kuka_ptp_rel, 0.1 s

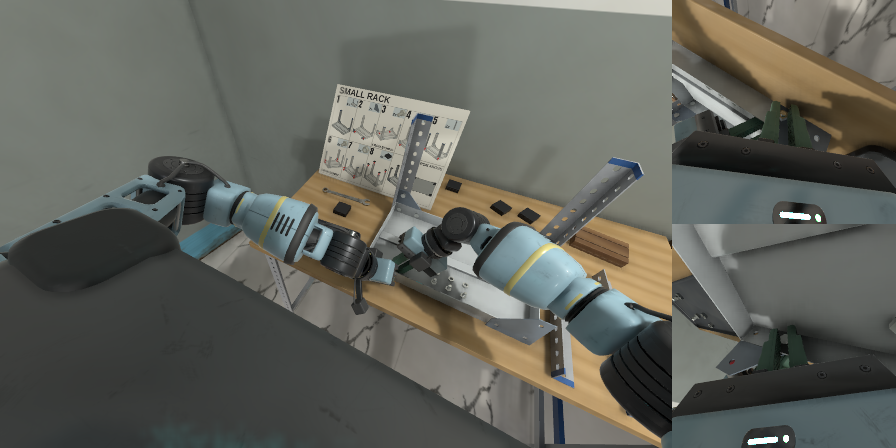R joints 84 7 -88 59 105 -64 -141, 493 67 24, -24 50 -83, -1 -85 -52, 12. L joints 85 38 -102 113 35 -50 100, 460 73 22, 44 -37 -82, 1 91 -40, 12. Torso joints 478. Base. Head 28 49. Camera 132 38 576, 58 31 -75, 47 -88 0

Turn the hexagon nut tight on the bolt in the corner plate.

R: PTP_REL {A1 0.18, A2 0.06, A3 0.00, A4 0.23, A5 -0.05, A6 0.00, A7 0.20}
R: GRIP(0.0)
L: PTP_REL {A1 2.19, A2 -4.27, A3 -1.53, A4 -1.22, A5 2.23, A6 -7.58, A7 -0.94}
L: GRIP(0.0)
